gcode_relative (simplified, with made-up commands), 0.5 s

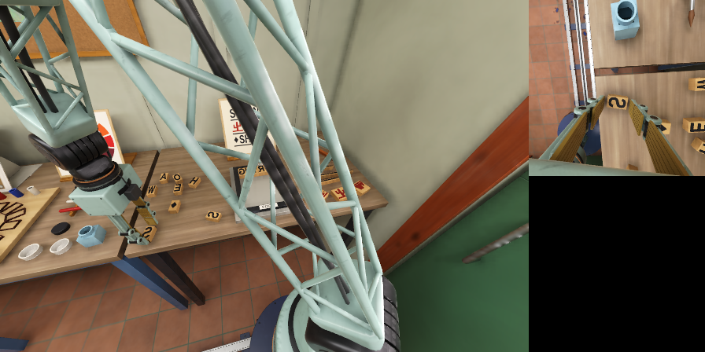R 525 363 41, 0 0 -100, 88 -47 0, 62. Base. Head -29 43. Camera 52 169 584, 64 -36 -68, -49 -87 0

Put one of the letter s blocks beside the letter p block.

G91 G1 X0.0 Y0.0 Z0.0 A0.0 B0.0 C0.0 S41.0
